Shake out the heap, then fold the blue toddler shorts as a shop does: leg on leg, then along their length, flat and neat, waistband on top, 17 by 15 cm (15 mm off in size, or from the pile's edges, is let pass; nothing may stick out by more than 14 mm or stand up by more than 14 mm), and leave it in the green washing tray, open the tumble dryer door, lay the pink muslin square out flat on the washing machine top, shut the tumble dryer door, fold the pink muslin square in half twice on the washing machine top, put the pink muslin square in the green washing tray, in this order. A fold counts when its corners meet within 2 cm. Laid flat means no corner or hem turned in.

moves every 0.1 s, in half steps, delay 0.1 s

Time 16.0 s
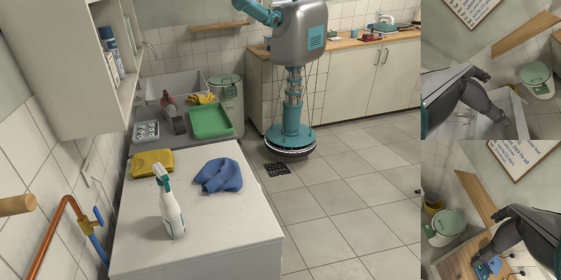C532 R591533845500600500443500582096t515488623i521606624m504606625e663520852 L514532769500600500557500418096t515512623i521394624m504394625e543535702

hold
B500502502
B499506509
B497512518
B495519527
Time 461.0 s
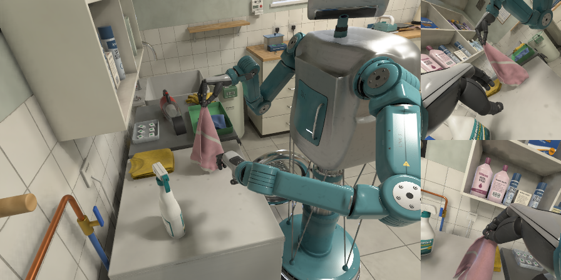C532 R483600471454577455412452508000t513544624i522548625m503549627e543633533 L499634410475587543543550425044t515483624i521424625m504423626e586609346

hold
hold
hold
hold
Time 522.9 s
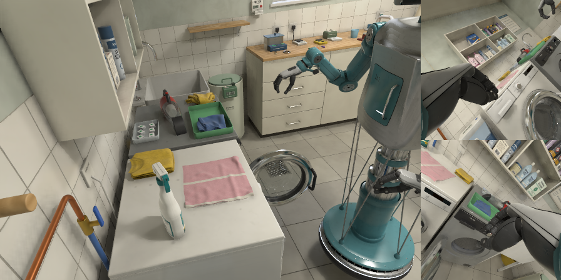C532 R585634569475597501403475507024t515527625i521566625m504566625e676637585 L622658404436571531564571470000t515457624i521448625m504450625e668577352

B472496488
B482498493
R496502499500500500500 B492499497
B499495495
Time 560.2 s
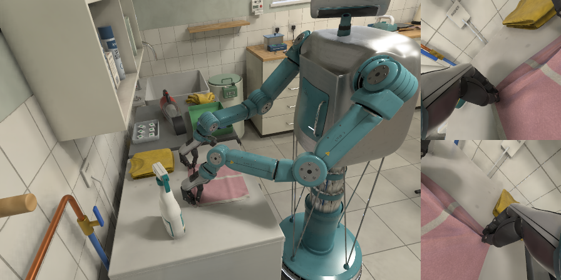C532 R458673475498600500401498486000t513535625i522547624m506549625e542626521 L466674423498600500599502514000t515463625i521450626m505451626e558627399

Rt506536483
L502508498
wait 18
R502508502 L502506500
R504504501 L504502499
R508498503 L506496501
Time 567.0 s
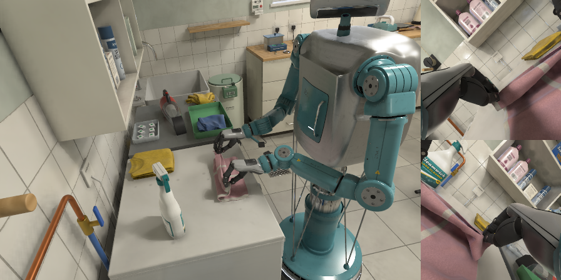C532 R492660479433573491427432490000t513537625i521545624m508549625e583644547 L499660428433574491573568511000t516463625i521450626m505451626e606643388

R517516504497500523500 L516514502497500523500
R510512503498500516500 L512512502498500516500
R506508501499500510500 L508510501497500510500
R504504499 Lm500512493
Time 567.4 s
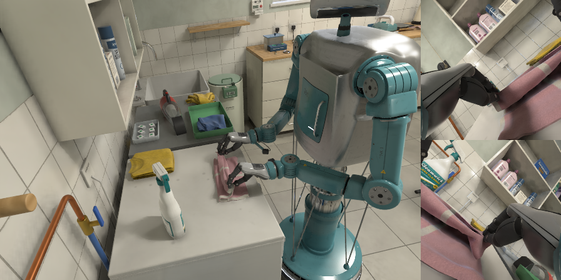C532 R494662480424564490436423491000t513537625i521545624m508549625e587645548 L501663428424565489564576509000t516463625i521450626m505452626e610644389

hold
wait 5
R502500500 L502500500
R504502499 L504502499
R506506501 L506504499500502500500
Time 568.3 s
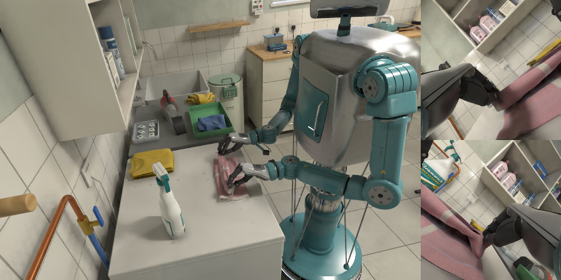C532 R494663479424564490437423491000t513537625i521545624m508549625e587645548 L501663428424564489564577509000t516463625i521449626m505452626e610643389

R508506501 L506506499
R510508499500502500500 L508508501500502500500
R512508498 L510508501500502500500
R512510500500502500500 L510510499502502500500
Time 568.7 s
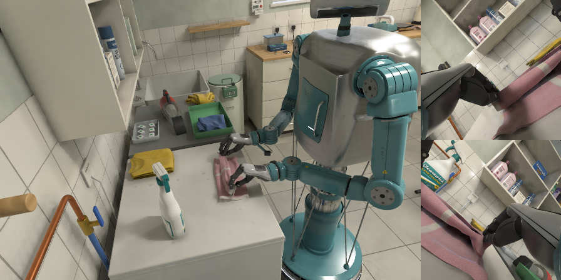C532 R496664479424564490436423492000t513537625i521545624m508549625e589645547 L503664428424564490564577508000t516463625i521449626m505452626e612643388

R512510500500502500500 L508510499
R512510500 L506510499500502500500
R510510501500502500500 L506510499
R508512501500502500500 L506510499500502500500
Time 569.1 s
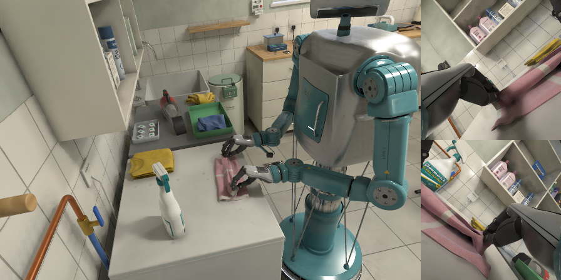C532 R499666480424564491436423492000t513537625i521545624m508549625e591645547 L504666428424564492564577507000t516462625i521449626m505452626e613643387

R508510499500502500500 L506510499500502500500
R506506499 L504508499
R504504499
L500502502
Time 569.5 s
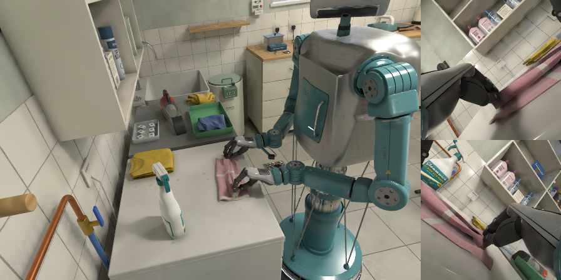C532 R500668479424564492436423493000t513537625i521545624m508549625e592645547 L505668428424564492564577507000t516462625i521449626m505452626e613643387

hold
L500500500
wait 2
Rt506530486i498485492m497491494 Lt503468485i498520490m500510494
Rt504515493i499500498m497500497 Lt501484493i499506496m499498497
Rt503496499i500515502m497513500 Lt499504498i500489500m499488500
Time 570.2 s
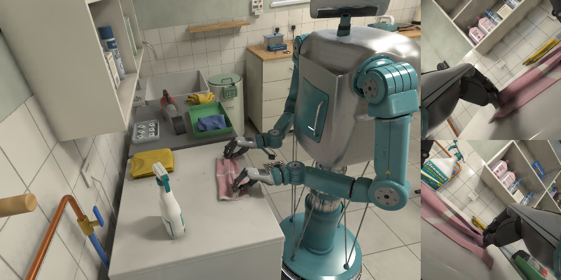C532 R500668480424564492436423493000t512538624i521545624m507550625e592645546 L505668428424564492564577507000t516462625i521449626m505452626e613643387

Rt503488500i500519502m498516500 Lt499512499i500484500m499485500
Rt502482502i501520502m498516500 Lt499515500i500483499m500484500
Rt500489501m499509500 Lt500511501i500490500m500490500
Rm499503500 Lt500504501i500497500
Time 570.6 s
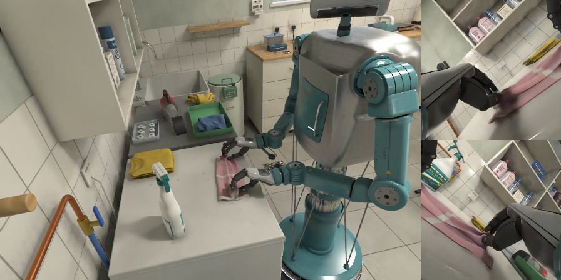C532 R500668480424564492436423493023t515527624i521565626m504567625e592645547 L505668428424564492564577507023t515472624i521433625m504435625e613643387

hold
Rt500501500 Lt500499500
Li500501500
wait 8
R502500502 L504500499
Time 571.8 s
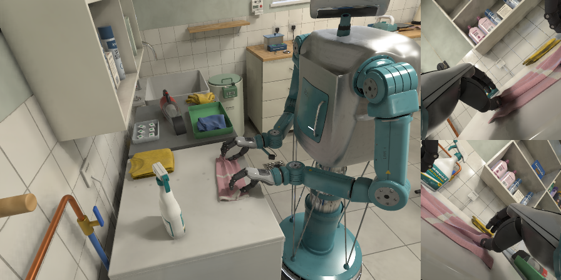C532 R500668480424564492436423493026t515527624i521568626m504568625e592645547 L505668428424564492564577507026t515474624i521433625m504432625e613643387

R506500501500502498500 L506498501
R510498501 L510498503500500498500
R512494502499500496500 L512496502499500496500
R515494504499500496500 L514494502499500496500
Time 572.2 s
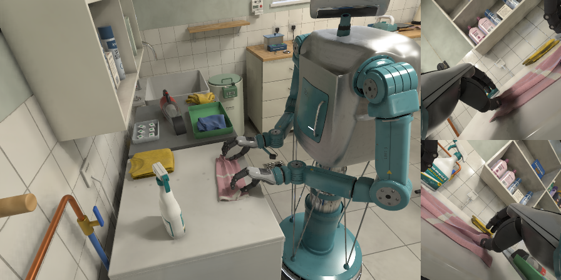C532 R502668480425565492435424494026t515527624i521568626m504568625e593645547 L507668428425565492565576506026t515474624i521433625m504432625e615642387

R517494504499500496500 L517492504501500496500
R516492502501500496500 L517492504501500496500
R516490502501500496500 L516492502499500496500e507496489
R517490504501500494500 L516490502499500494500
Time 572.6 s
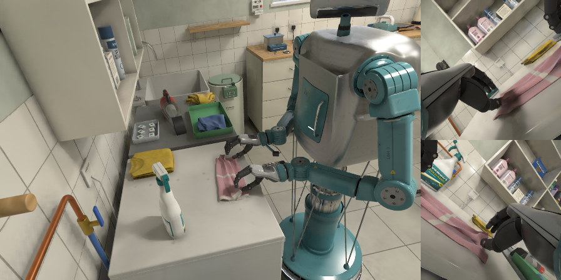C532 R506666481427568493433426493026t515527624i521568626m504568625e596645548 L511666429427568493567574507026t515474624i521433625m504432625e617642386

R517490504501500492500 L516490502501502492500
R515488504501500492500 L514488502501500492500
R515488504501500492500 L514488502501500492500
R513488504501500492500e503498508 L514488502501500492500
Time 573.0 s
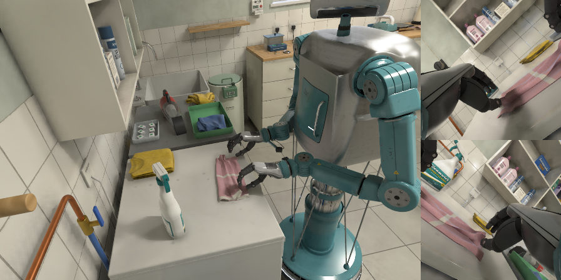C532 R509664481431572493428431493026t515527624i521568626m504568625e599645549 L514664430431572493571570507026t515474624i521433625m504432625e619641384

R513488504501502492500e503498506 L514488500501500492500
R512488502499500492500 L512488498501500492500
R510490503499500494500 L510488501501500494500
R506492503501500496500 L508490501499500496500
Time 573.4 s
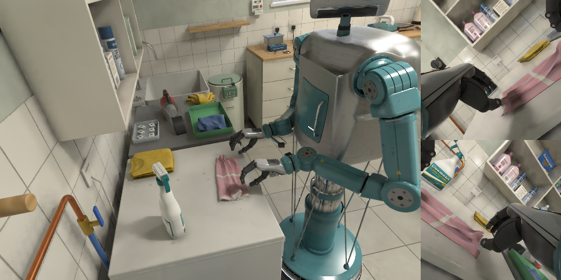C532 R512662482435576493425435493026t515527624i521568626m504568625e599644551 L517661429435576494575565507026t515474624i521433625m504432625e620640383

R504494501 L506494501
R502496502500500498500 L502498500500500498500
hold
R500500500
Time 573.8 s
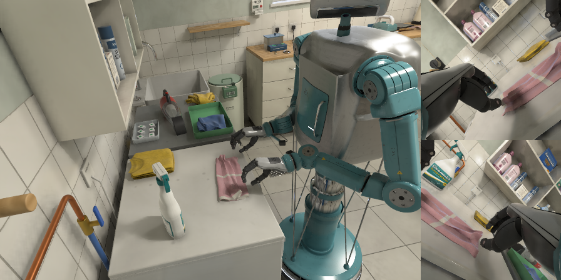C532 R512661483436577494424436493026t515527624i521568626m504568625e600644551 L518661430436577494576564507026t515474624i521433625m504432625e620640383

hold
hold
R496494503501500496500 L497494496501500496500
R491488505501502490500 L495488493501500490500
R485480508502502484500 L490480487502500484500
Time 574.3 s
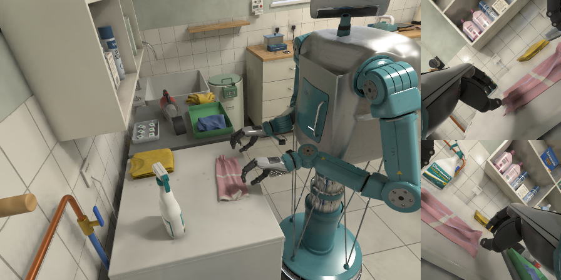C532 R512660483439579494422438493026t515527624i521568626m504568625e599644550 L518660429439579494578562507026t515474624i521433625m504432625e619640382

R479476511501500480500 L486476484503498479500
R473472512503500475500 L479472481503498475500
R469470512504500471500 L475470481502500471500
R467472511504500467500 L473472479504500469500
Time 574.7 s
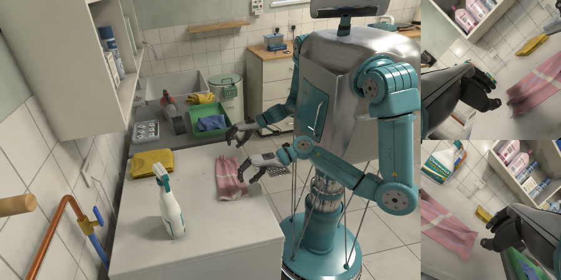C532 R507655485453588496412453492026t515527624i521568626m504568625e591645548 L514655425453588495588547509026t515474624i521433625m504432625e610640379

R467476509502498467500 L475476481504500467500
R467480509502500469500 L473478481504500467500
R465482509504500469500 L471480482502500469500
R467484507504500471500e428486475 L472484484502500471500
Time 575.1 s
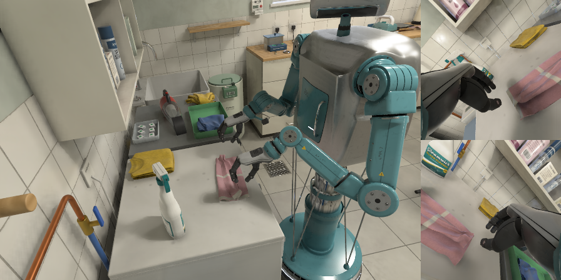C532 R501651488474597498404474491026t515527624i521568626m504568625e577644542 L509650421474597497596526510026t515474624i521433625m504432625e595638378

R470486504503500475500e430482489 L474488485503500475500
R476490503502500482500e443482498 L480490489504500481500
R482494504500500488500e458484502 L487494492502500488500
R490496503499500494500e478490503 L493496495
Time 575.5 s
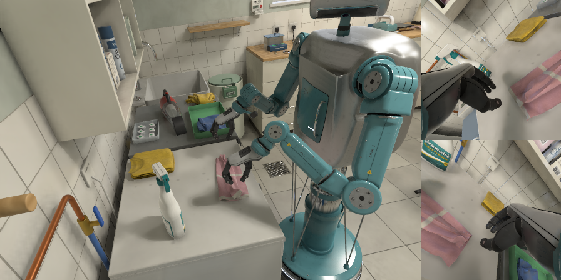C532 R496649488488599499401488490026t515527624i521568626m504568625e565641540 L506648419488599499599512510026t515474624i521433625m504432625e586636379

R496498501500500498500 L496498499500500498500
hold
hold
hold
R502500500500496500500t500496500i500504500m500504500 L502502500500504500500t500504500i500496500m500496500
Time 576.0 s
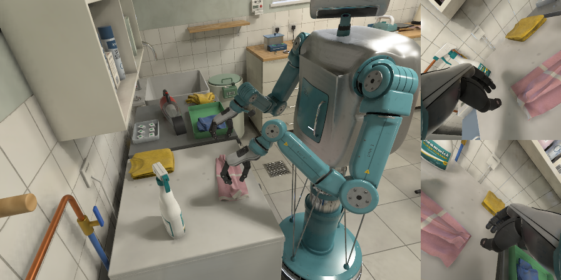C532 R496648488489599499401489490026t515527624i521568626m504568625e564640540 L505648418489599499599511510026t515474624i521433625m504432625e585636379

R502502500500490500500 L502502502500510500500
R504504499500484498500i500503500 L502504502500518498500m500497500
R504506499502478498500 L503506504500522498500
R506508497502472498500 L505508503500526498500
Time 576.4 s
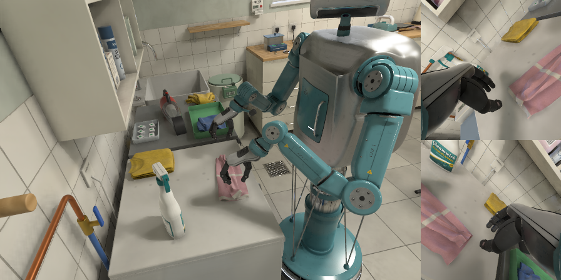C532 R496649488490600499403490480034t515523624i521571626m504572625e564640544 L506649419490600500600510499033t515477624i521429625m504429625e586634376

R506508497500468498500 L506508503500530498500
R508508497500466498500 L505508505500532498500e506480467
R506510497500468498500 L505510505500532498500
R506510497500468498500 L505510505500534498500
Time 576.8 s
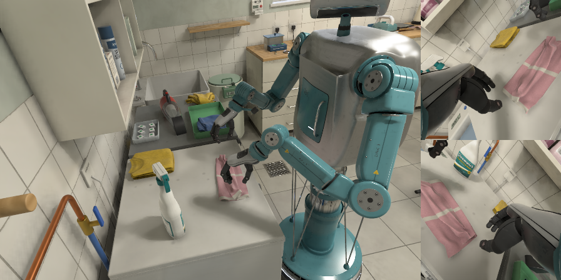C532 R498651487492600497410492457034t515523624i521571626m504572625e564638550 L507651420492600501597508477034t515477624i521429625m504429625e587631370

R507510495500466498500 L505510505500534498500
R507510495502466500500 L505508505500532498500
R507510495502468498500 L505510505500532498500
R505508495500468498500 L505510507500532498500
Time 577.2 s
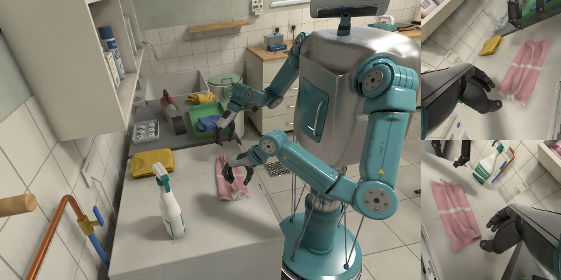C532 R499653486494600496423493437034t515523624i521571626m504572625e562636555 L508653421494600502589507454034t515477624i521429625m504429625e586627366

R506510497500466498500 L505510507500532498500
R508510497500466498500 L505510507500532498500
R507510495502468498500 L505512507500532498500
R509512493502468498500 L505512509500532498500
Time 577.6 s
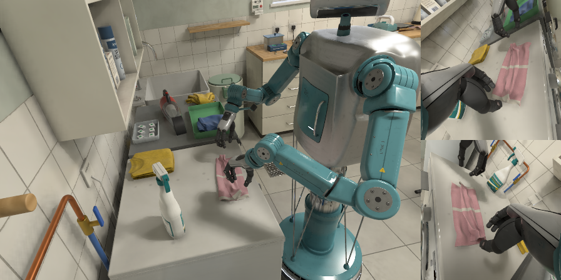C532 R501655485496600496440494420034t515523624i521571626m504572625e560633559 L509655423496600503575505435034t515477624i521429625m504429625e585625363

R511514492502468498500 L508514511500532498500
R513516490502466500500 L508514513498534498500
R515516488500466500500 L508518517498534498500
R516518486500468498500 L509518519500532500500
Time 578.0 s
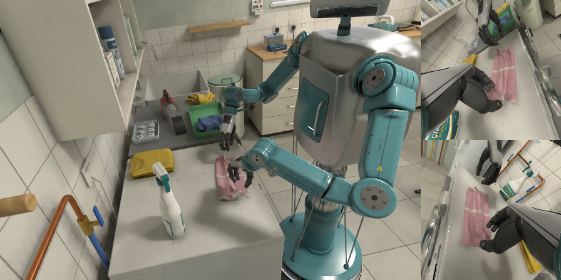C532 R504658483498600496461496408034t515523624i521571626m504572625e557631560 L511658426497600503557504418034t515477624i521429625m504429625e582623363

R516520488502468498500 L511520521500532500500
R516520486502468500500 L511520519498534498500
R516520486502466500500 L510520517498534498500
R514518486502466500500 L508518517498532498500
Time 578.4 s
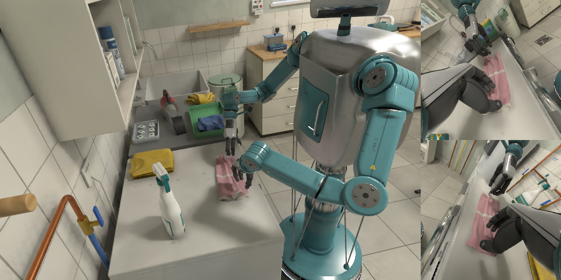C532 R507662480499600497484497401034t515523624i521571626m504572625e554630558 L513663430499600502536503407034t515477624i521429625m504429625e578623366

R513518490502468500500 L508516515498532500500
R509516493502468500500 L506516511498532500500
R505518495502472500500 L503518508498528498500
R501524496502482500500 L501524506500518498500
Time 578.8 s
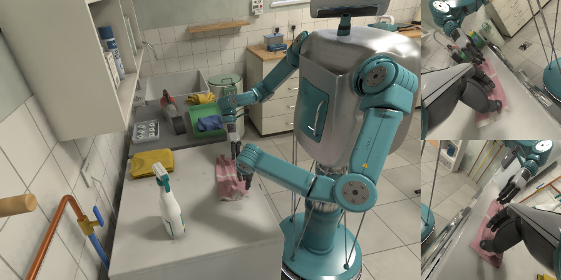C532 R509666479499600499507499400034t515523624i521571626m504572625e551629556 L514666432499600501514501401034t515477624i521429625m504429625e574623369

R501528496 L501528504
R501524496 L500526502
R502518500 L500520500
R500510500
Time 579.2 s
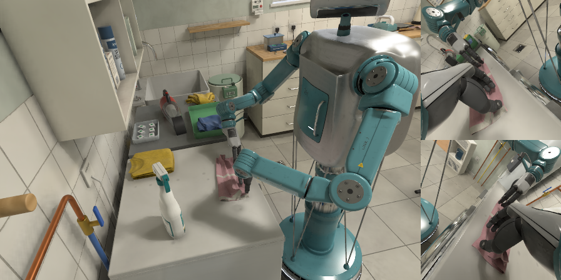C532 R509671478500600499510499401034t515523624i521571626m504572625e551630554 L514671433500600501511501401034t515477624i521429625m504429625e574624370

R498504500
L500500500
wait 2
R500502500 L500502500
R500508500 L498506500
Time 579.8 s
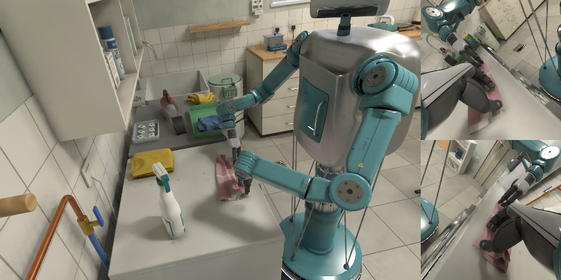C532 R509672478500600499510499400034t515523624i521571626m504572625e551630554 L514672433500600501511501401034t515477624i521429625m504429625e574625370

R500512500 L498510500
R500512500 L498512500
R500510500 L500512500
R500510500 L500510500
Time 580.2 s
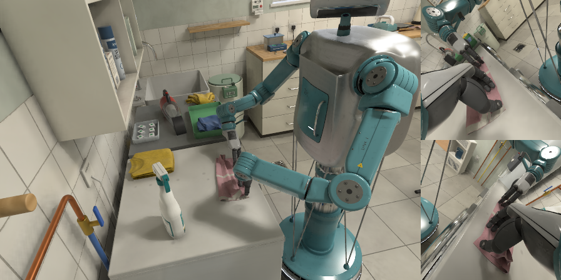C532 R509674478500600499510499400034t515523624i521571626m504572625e552630554 L514674433500600501512501401034t515477624i521429625m504429625e574625371

R500510500 L500510500
hold
R500510500500500498500 L500508500
R500508500
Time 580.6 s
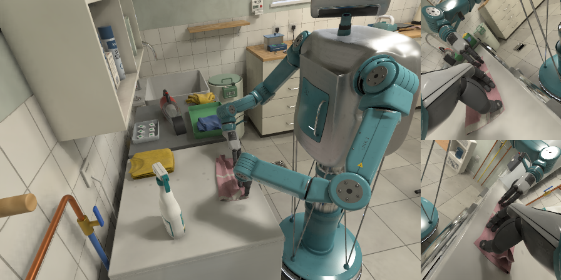C532 R509674478499600499510499400034t515522624i521571625m504572625e552630554 L514674433499600501512501401034t515478624i521429625m504429625e574625371

Rt500500501 L500506498
R500506500
Lt500500501
hold
R500506502 L500506500
L500506500
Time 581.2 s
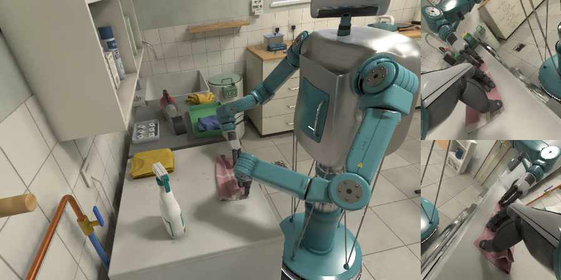C532 R509674478500600499510499400034t515523625i521571626m504572625e552630554 L514674433500600501512501401034t515477625i521429625m504429625e574625371

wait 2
Rt500506500i500495500m500495500 Lt500494500i500505500m500505500
hold
Rt500507500i500494500 Lt500494499i500505500m500505500
R500508500t500506499i500494499m500495500 Lt500493499i500505500m500505500
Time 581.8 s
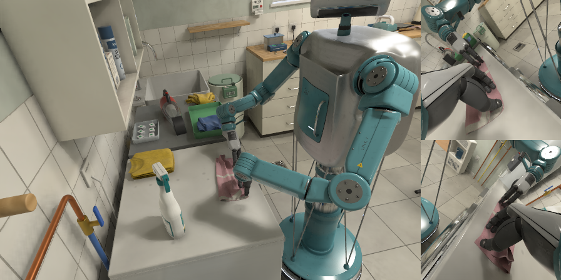C532 R509674478500600499510499400025t515527625i521566626m504567625e552630554 L514674433500600501512501401026t515475625i521434625m504433625e574625371

Rt500506500i500494500 Lt500493499i500505500m500505500
Ri500495500m500495500 Lt500495500i500505500m500505500
R502506500t500504500i500496500m500495500 Lt500496500i500505500m500505500
Rt501506500i500495500m500495500 Lt500496500i500505500m500505500
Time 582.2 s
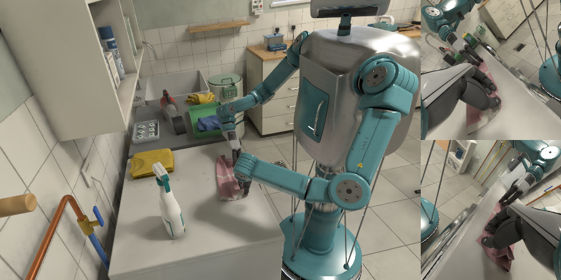C532 R509674478500600499510499400014t514532625i521560625m504562625e552630554 L514674433500600501512501401016t515470625i521439626m504439625e574625371

Rt501506499i500495500m500495500 Lt500494500i500506500m500505500
Rt501506500i500495500m500495500 Li500506500m500505500
Rt500505500i500494500m500495500 Lt500493500i500506500m500505500
Rt500504500i500494500m500495500 Lt500492499i500506499m500505500
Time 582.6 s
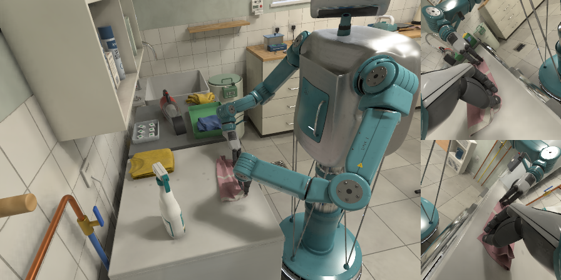C532 R509674478500600499510499400003t515537625i521555626m504556625e552630554 L514674433500600501512501401007t515467625i521445626m504445625e574625371

R500508500t500506500i500494499m500495500 Lt500492499i500507499m500505500
Rt500507499i500493498m500495500 Lt500491499i500506499m500505500
Rt500504500m500495500 Lm500506500
R500508502t501504499i499497499m500499500 L500506500t500491499
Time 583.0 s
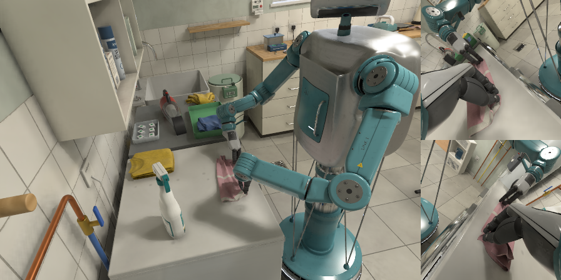C532 R509674478500600499510499400000t514539626i522551626m504551626e552630554 L514674433500600501512501401000t515462625i521451625m504450626e574625371

Rt502516494i498490496m501495497 Lt500491499
R500506502t503528488i497483492m501492495 Lt500493499i500501500m500502499
Rt505536482i497477488m501488493 L500506500t502484494i499509497m501506497
R500506500m501489494 Lt503471488i498518492m501509495
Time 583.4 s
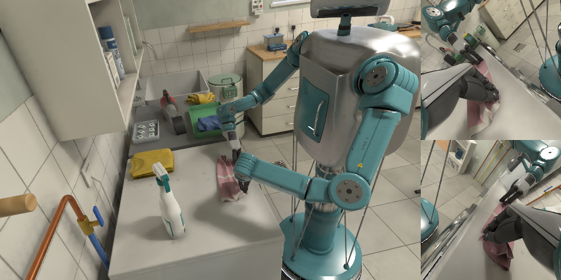C532 R509674478500600499510499400000t514545624i522549625m504548624e552630554 L514674433500600501511501401000t514458626i521451625m504453626e574625371

Rt505529484i496479489 Lt505464482i497523488m501512493
R498504500t505524486m502493496
Ri497482491
hold
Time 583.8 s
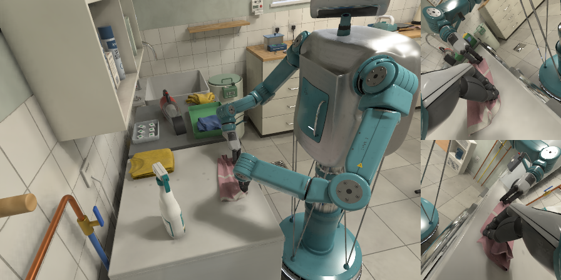C532 R509674478500600499510499400000t514550622i522546624m504548624e552630554 L514674433499600501511501401000t513456625i521453625m505454625e574625371

L502506500
Ri497482490m501491495
hold
Rt505525486
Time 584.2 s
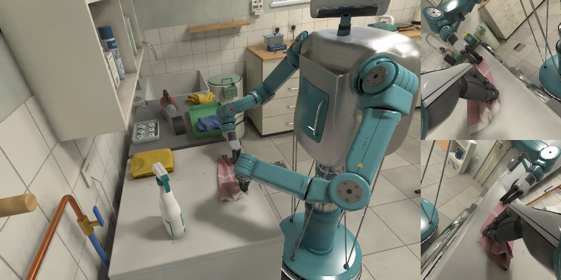C532 R509674478500600499510499400000t514549622i522546624m507548624e552630554 L514674433499600501511502401000t514456625i521453625m505454625e574625371

Rm498491495 L502508500
hold
hold
R500504502 L502506500
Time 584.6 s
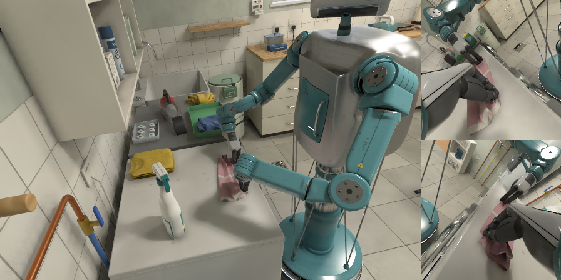C532 R509674478500600498510498400000t512551622i521545624m502548624e552630554 L514674433499600501512502401000t513456625i521453625m505454625e574625371

hold
hold
hold
hold
hold
hold
L502508500
hold
L502506500
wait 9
R500504500 L500508502
R500504498
R499504496 L501506504
R499504496 L501506506
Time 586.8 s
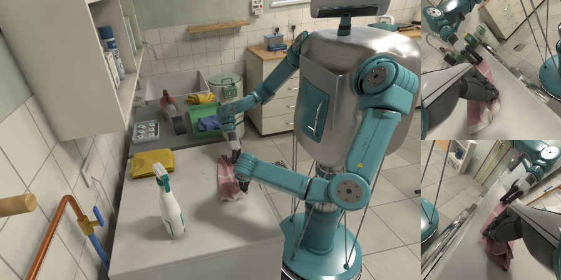C532 R509674478500600499510499400000t512551622i521545624m502548624e552630553 L514674433499600501512501401000t514456625i521453625m505454625e574625371

R501504496 L501506508
R501504496 L501506506
R501506494 L501506506
R501506494 L499506506
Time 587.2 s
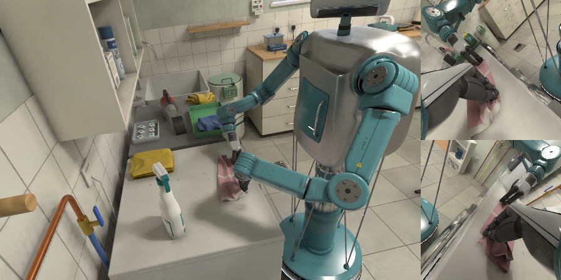C532 R509674477500600499510499400000t512551622i521545623m502548624e552630553 L514674434500600501512501401000t514456625i521453625m505454625e573625372

R501506496 L499506506
R499506496 L499506504
R501506494 L501506504
L501506504
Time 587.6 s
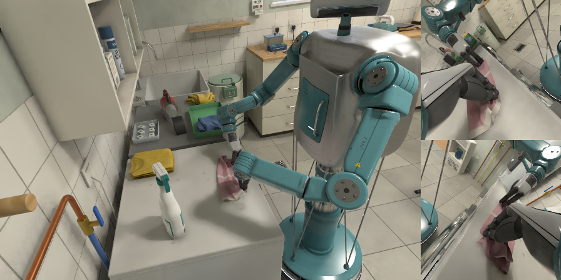C532 R510674476500600499510499400000t512551622i521544623m502548624e552631552 L513674435500600501512501401000t514456625i521453625m505454625e573626373

R501506496 L501506506
R501506496 L499506506
R501506496
L500506502
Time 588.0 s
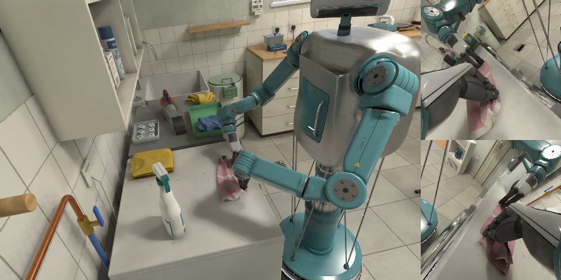C532 R510674475500600499510499400000t512551622i521544623m502548624e552631552 L513674436500600501511501401000t514456625i521453625m505454625e572626373

R500508498
hold
R500506500
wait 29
R498500500 L500500502
R498492500502500500500 L498492502498502498500
R496478499 L496480501
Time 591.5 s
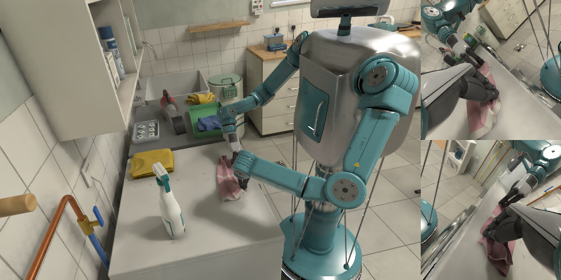C532 R510674475500600499510499400000t512551622i521545624m502548624e551631551 L513674436500600501511501401000t514456625i521453625m505454625e572626373

R494464499502500500500 L496468499498502498500
R490456499503498494500 L492458497499500494500
R486454498502498488500 L488454498502500488500
R481452496502498484500t503507497i500496498m502498499 L484452498502500484500
